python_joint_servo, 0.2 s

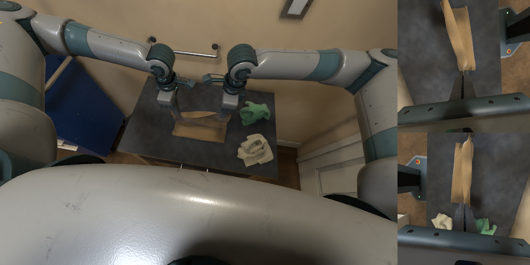R joints 77 25 -90 123 76 -90 10, 453 -41 939, 1 4 -100, 100 -4 1, 2. L joints 86 41 -104 129 76 -77 -2, 449 161 917, 0 -3 -100, -100 3 0, 3. Torso joints 769. Base. Camera 115 10 1471, 41 6 -91, 15 -99 0
right.servo_j([1.349, 0.432, -1.572, 2.151, 1.330, -1.565, 0.180])
right.gripper.move(0.002)
left.servo_j([1.494, 0.720, -1.820, 2.255, 1.332, -1.344, -0.039])
left.gripper.move(0.003)
torso.move(0.769)
base.move(0.000, 0.000, 0.000)

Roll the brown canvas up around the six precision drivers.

right.servo_j([1.322, 0.417, -1.598, 2.250, 1.296, -1.578, 0.294])
right.gripper.move(0.003)
left.servo_j([1.466, 0.730, -1.837, 2.351, 1.277, -1.357, 0.052])
